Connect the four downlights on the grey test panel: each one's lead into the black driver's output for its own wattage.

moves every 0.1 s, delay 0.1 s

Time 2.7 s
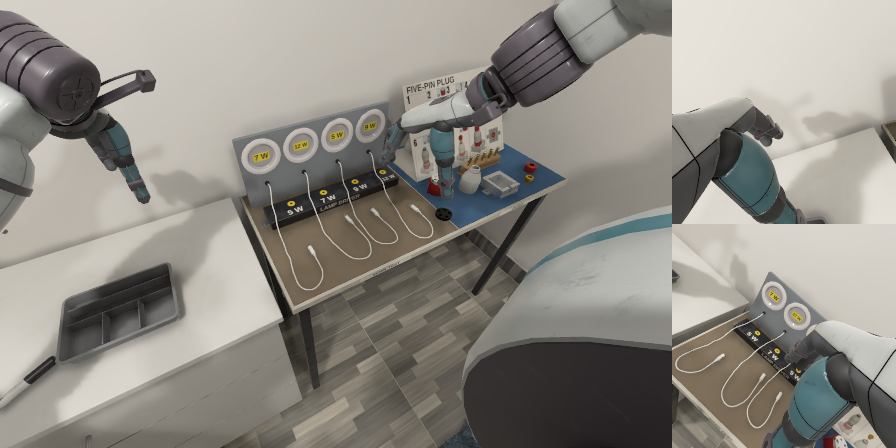C547 R539586364500600500432500574119t521486652i530630654m506630655e611445296 L402586361500600500568500427119t522514652i530370654m506370654e373569243 E458547

hold
B500499498
B501495493
B502489485
B503483477
B504477470
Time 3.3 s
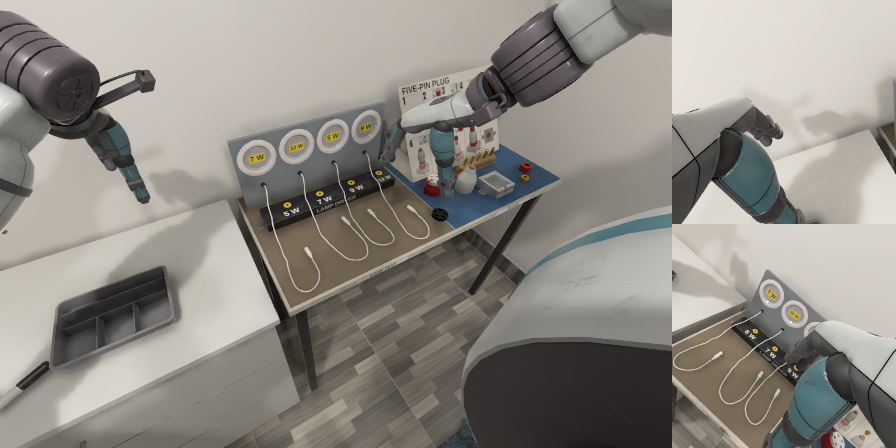C546 R539586364500600500432500574119t521486652i530630654m506630655e614445297 L402586362501600501568500427119t522514652i530370654m506370654e375569246 E458547

B504472464
B505468458
B505465454
B505463450
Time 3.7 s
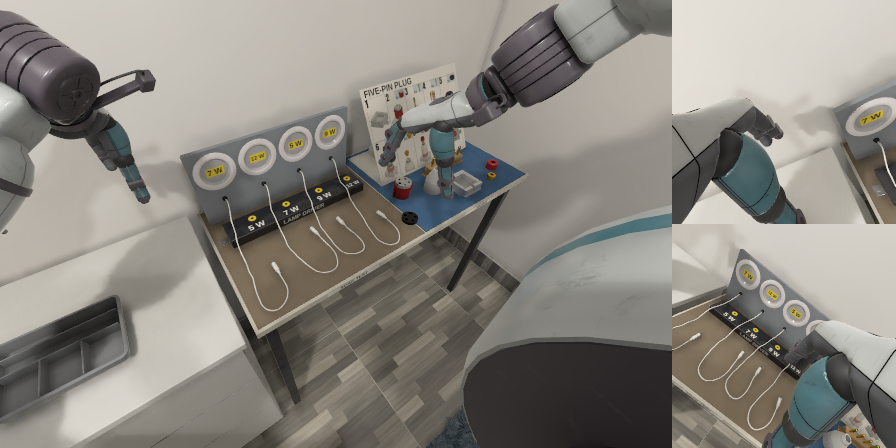C547 R539586364500600500432500574119t521486652i530630654m506630655e614445296 L402586361501600500568500427119t522514652i530370654m506370654e375569247 E458547

B505462448
B505461447
B506461448
B505461449
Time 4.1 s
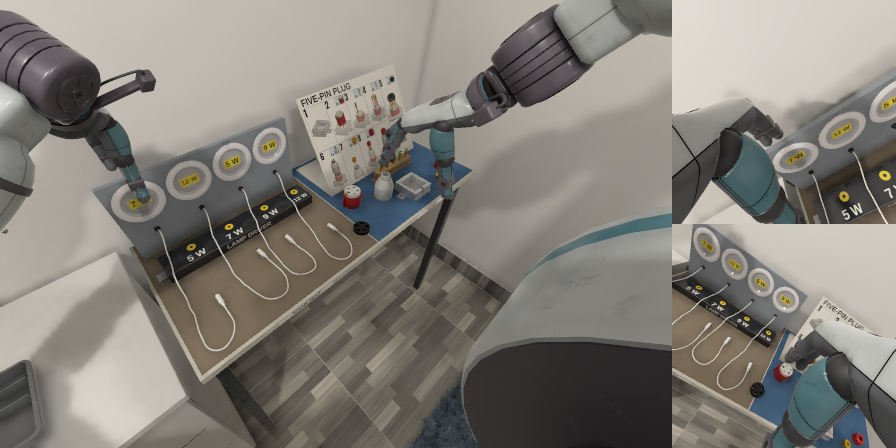C547 R539586364500600500432500574119t521486652i530630654m506630655e614445296 L402586361500600500568500427119t522514652i530370654m506370654e375569247 E458547

B505463451
B505466455
B505471460
B504475466
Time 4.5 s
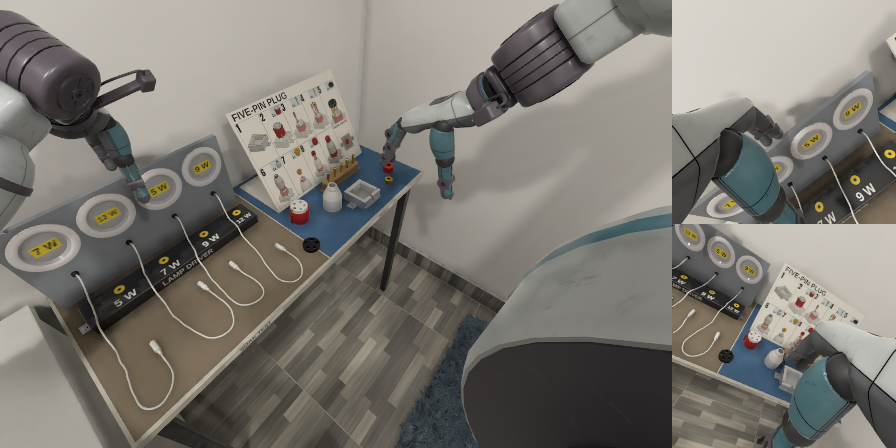C547 R539587364500600500432500574119t521486652i530630654m506630655e613445296 L402586361500600500568500427119t522514652i530370654m506370654e374569246 E458547

B503480472
B502485479
B502490487
hold
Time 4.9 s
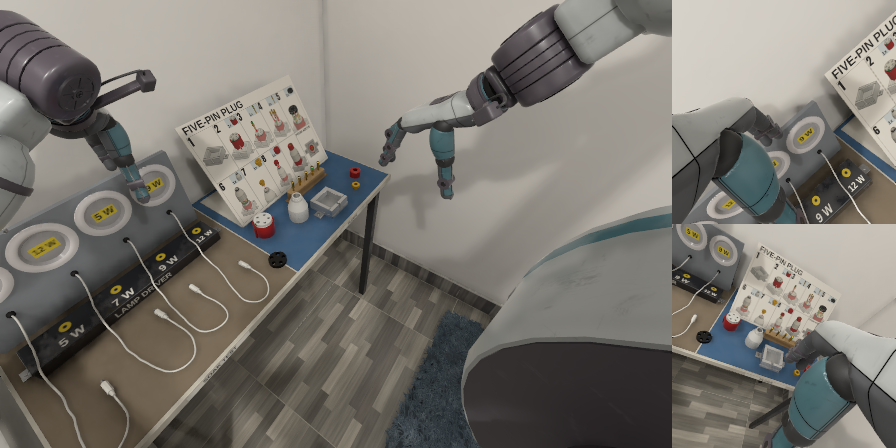C547 R539587364500600499432500574119t521486652i530630654m506630655e612445296 L402586361500600500568500427119t522514652i530370654m506370654e373569243 E458547

hold
hold
hold
hold
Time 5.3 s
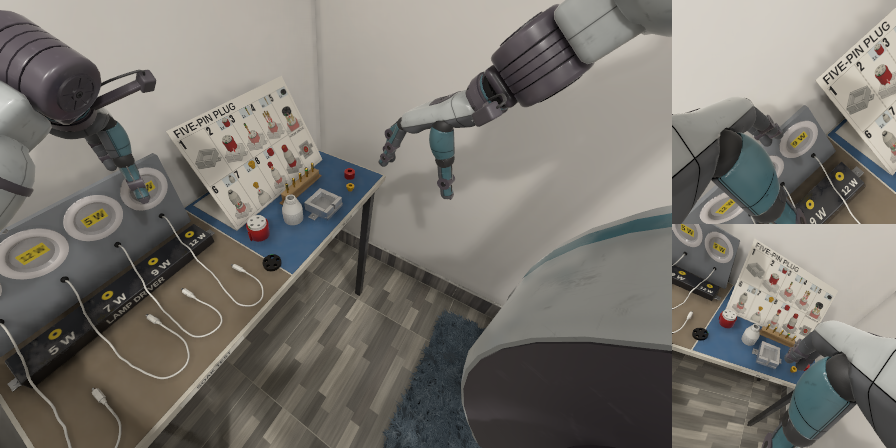C546 R539586364500600500432500574119t521486652i530630654m506630655e612445297 L402586361500600500568500427119t522514652i530370654m506370654e374569243 E458547

hold
hold
hold
hold
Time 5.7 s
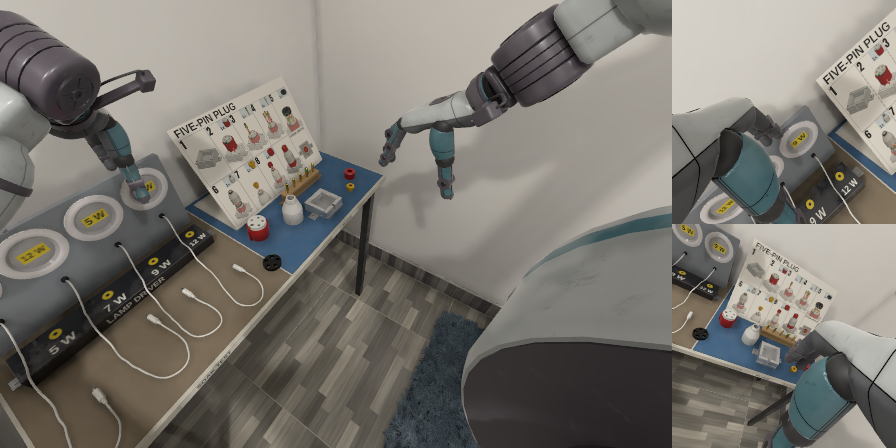C547 R539587364500600500432500574119t521486652i530630654m506630655e611445296 L402586361500600500568500427119t522514652i530370654m506370654e373569243 E458547

E503500
E521500
E551499
E585499
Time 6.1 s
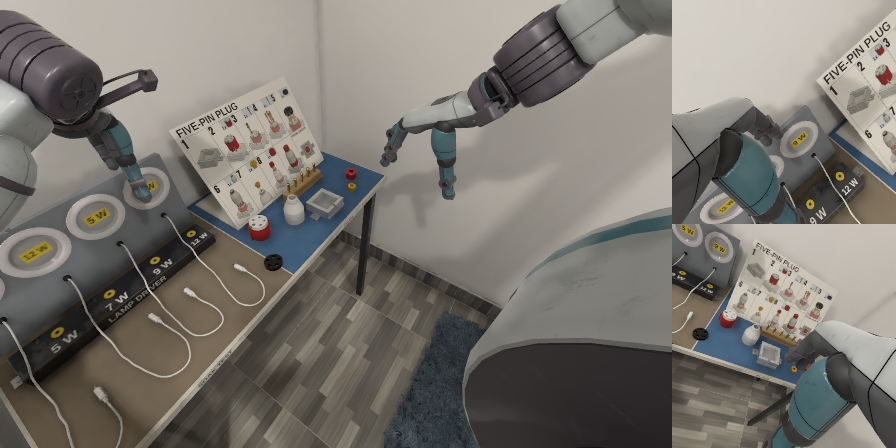C547 R543586363500600500435500576119t521486652i530630654m506630655e614445293 L407586365500600500566500425119t522514652i530370654m506370654e374569247 E460547

E610498
E618498
E605498
E574499
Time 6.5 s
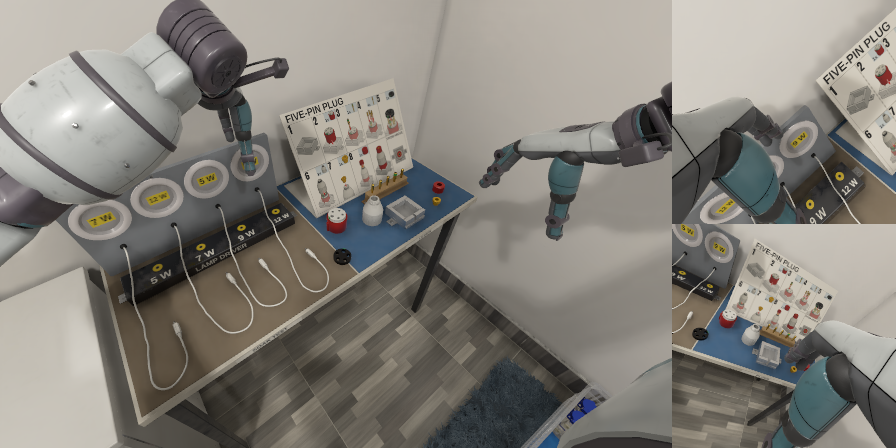C546 R594587334500600500472500596119t521486652i530630654m506630655e630445241 L470586391500600500529500404119t522514652i530370654m506370654e392569297 E484546

hold
hold
hold
hold
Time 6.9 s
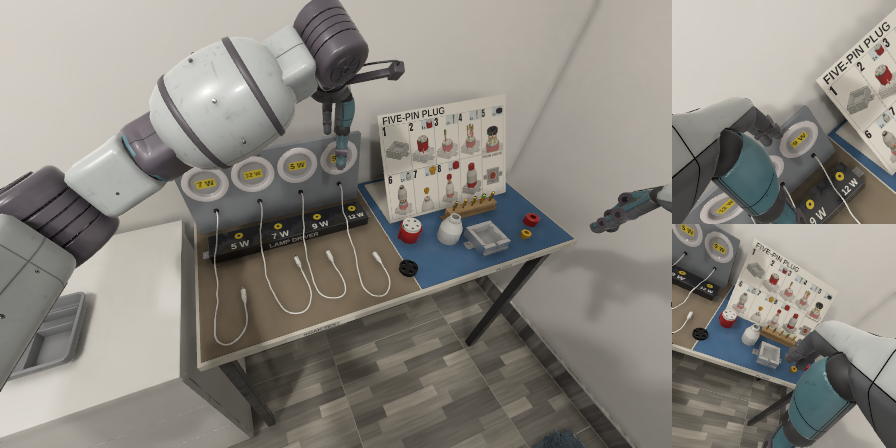C546 R613587314500600500491500600119t521486652i530630654m506630655e629445216 L502586394500600500510500400119t522514652i530370654m506370654e407569317 E495546

hold
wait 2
Li499500500m500503500
Li497500500m500524497
Li494500500m501557479
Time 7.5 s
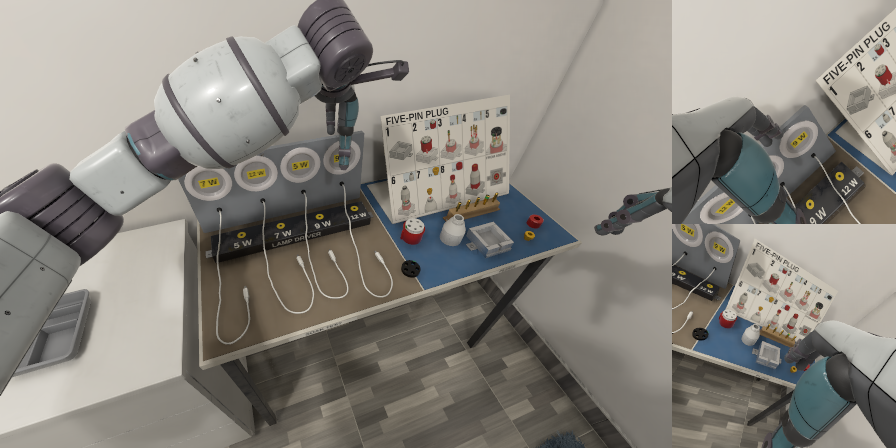C546 R613587313500600500491500600119t521486652i530630654m506630655e629445215 L503586394500600500510500400119t522514652i529370654m506378654e408569317 E495546

Li493500499m502567451
Lm502546446
Lm502517463
hold
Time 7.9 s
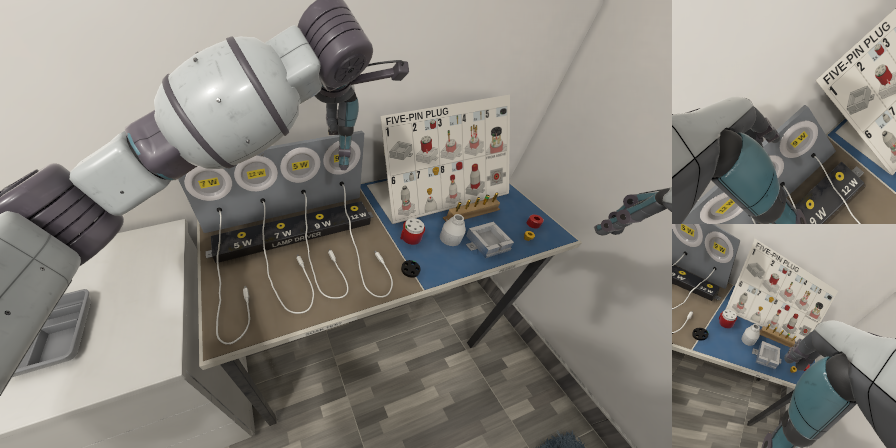C546 R613587313500600500491500600119t521486652i530630654m506630655e629445216 L503586394500600500510500400084t522514652i522374654m508445598e408569317 E495546

Lm500501495
Lt500499500i500501500
L498502497t500496501i500504500
L495505494500501500500t500493501i500507500
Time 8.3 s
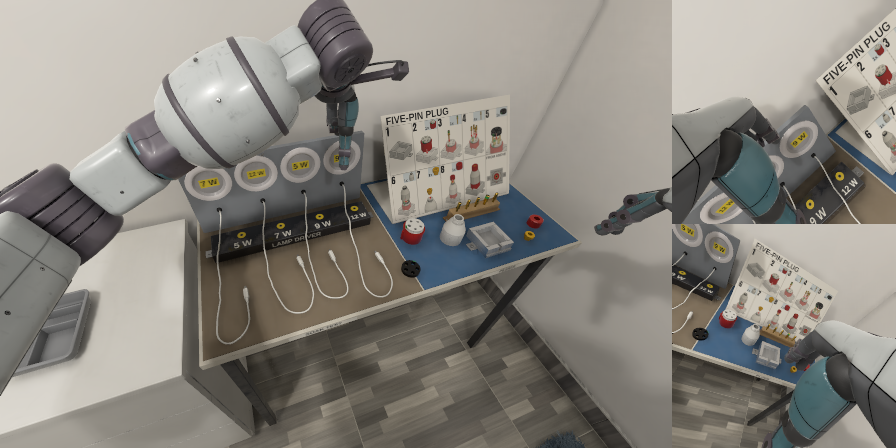C546 R613587313500600500491500600119t521486652i530630654m506630655e629445215 L503586394500600500510500400079t522512652i522380656m508446593e407570317 E495546

L490510489500503500500t499491501i499506499
L487513485500506500500t500490501i500507499
L484515483501509500500t500490500i500507499
L485515483501512500500t500489500i500509500
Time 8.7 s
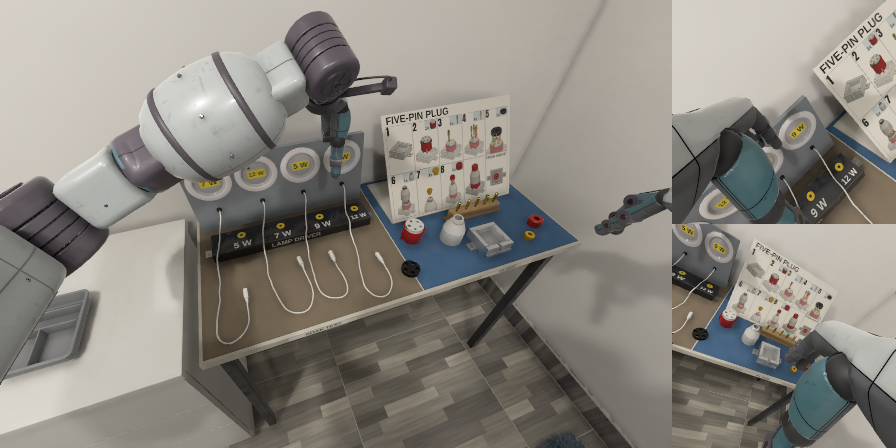C546 R613587313500600500491500600119t521486652i530630654m506630655e629445215 L498591388500600501502501400062t522500654i522389655m508446593e400574313 E495546

L486514485500513501500t500489500i500510496
L488512486500514501500t500491498i501510490
L489512487500514500500t501491493i502509485
L489512488500514500500t501490486i502509485e475504483
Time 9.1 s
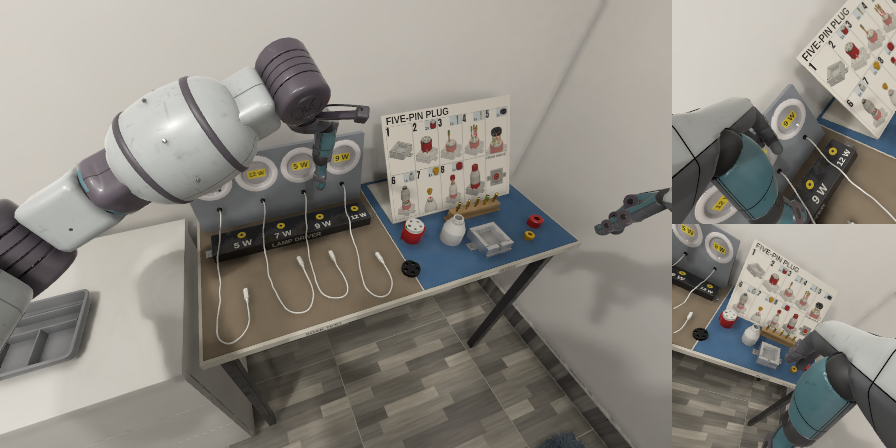C546 R613587313500600500491500600119t521486652i530630654m506630655e629445215 L493596383499600502483502401041t522487651i523403645m508446593e390577306 E495546

L488513488500514500500t502490482i502509491
L488513488501513500500t502492487i502509496
L489514488501513500500t501492493i501502499
L490515489500514500500t500491498i500503500
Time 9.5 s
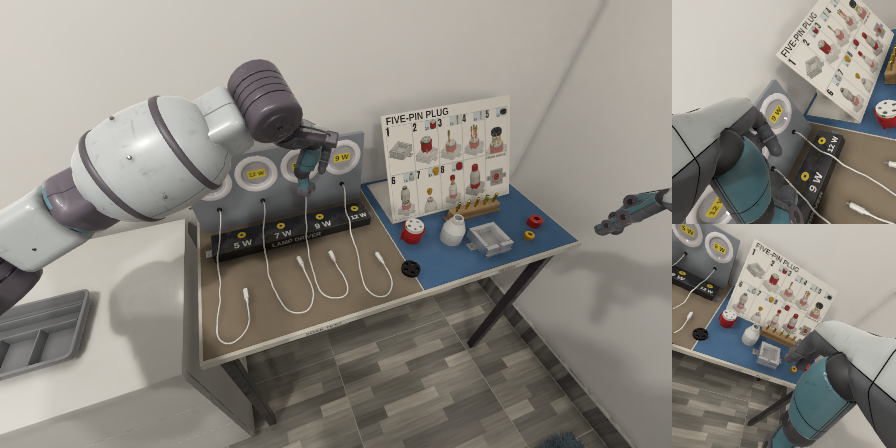C546 R613587313500600500491500600119t521486652i530630654m506630655e630446216 L488601378499600504465503406024t524475634i525413635m508446593e381579299 E495546

L490516491500514500500t499501502i500502499
L490516492500514500500t500496501i501510497m500500497
L490517492500514500500t500500499i500502500m501500500
L491518493501514500500t501495498m500500501
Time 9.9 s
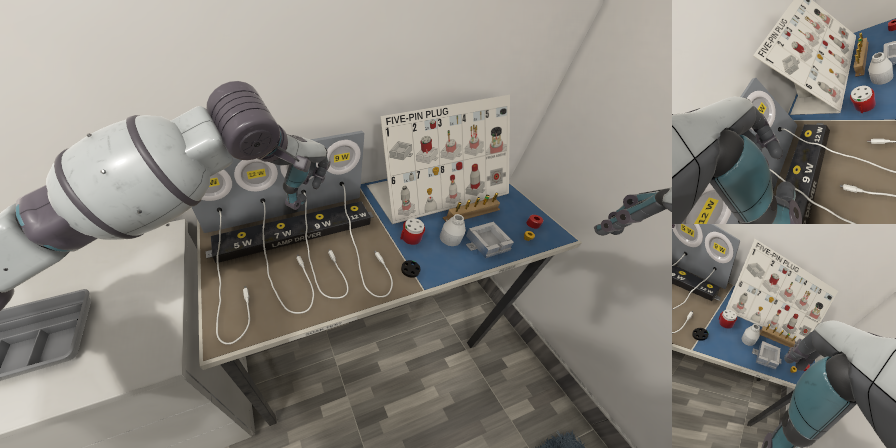C546 R613587313500600500491500600119t521486652i530630654m506630655e630446215 L484608374499600504447503415017t524470634i526419634m508446591e374581293 E495546

L492519494501513500500t501492497i501505499m500500499
L492520495500513500500t500501500i500499500m500500499e489501489
L493520496500514501500t500500501m500500501
L494519497501514501500
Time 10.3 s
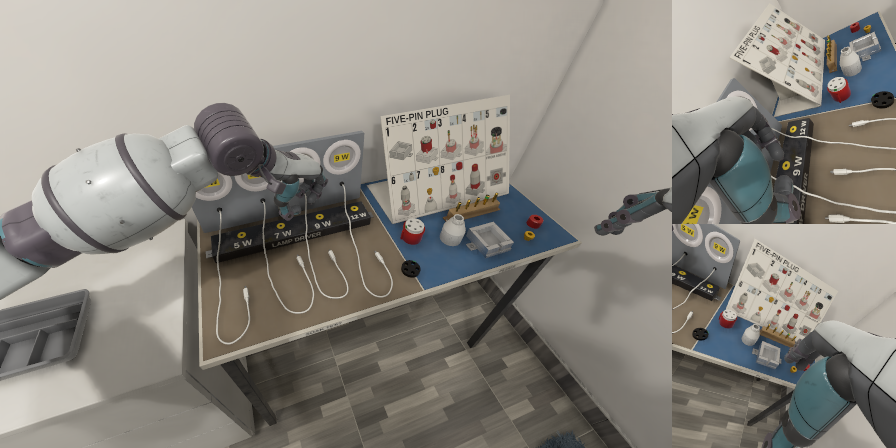C546 R613587313500600500491500600119t521486652i530630654m506630655e629445215 L481616372499600506432503427015t524468633i526418634m509446592e370582288 E495546

L494520497501514500500
L494520498500514500500
L494522498500514500500
L494522498501513500500
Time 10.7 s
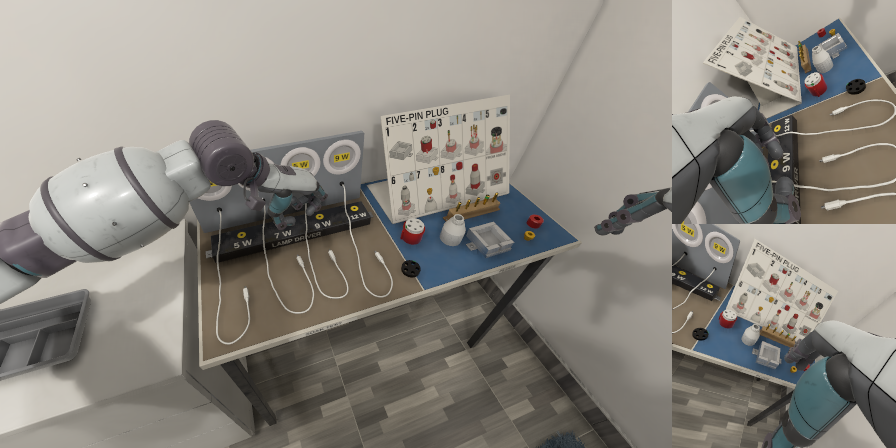C546 R613587313500600500491500600119t521486652i530630654m506630655e629445215 L479624371500600507419504442015t524467634i526416635m508446593e368584285 E495546

L493524498501512500500
L493525498500511500500
L493526498500507501500
L494523498500504500500e498504495
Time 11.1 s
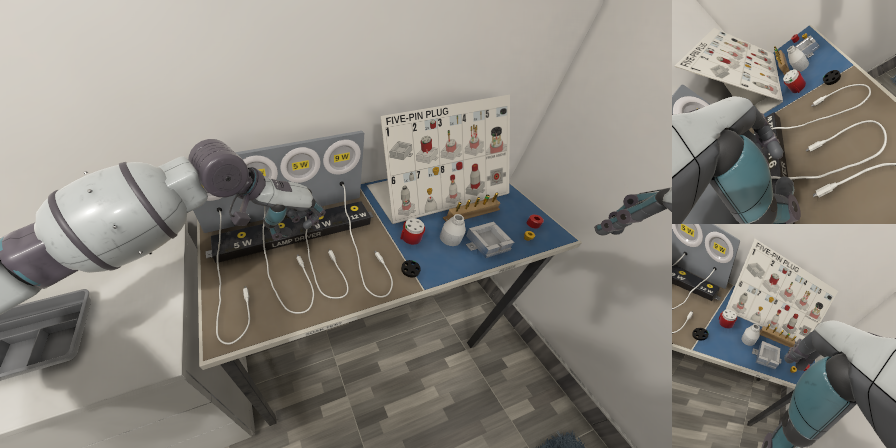C546 R613587313500600500491500600119t521486652i530630654m506630655e629445215 L476634370500600508411504455015t524467634i526416635m508446593e367586282 E495546

L495519498
L495516498
L497511498
hold
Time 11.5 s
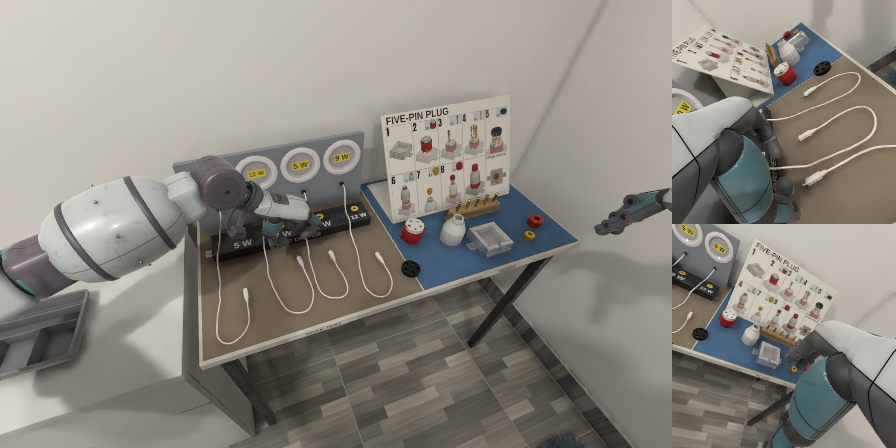C546 R613587313500600500491500600119t521486652i530630654m506630655e629445215 L474641369501600508410504456015t524467634i526416635m508446593e366588280 E495546

hold
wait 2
L500501500
R500497500e501498498
R500493500e502496497 Le502495499
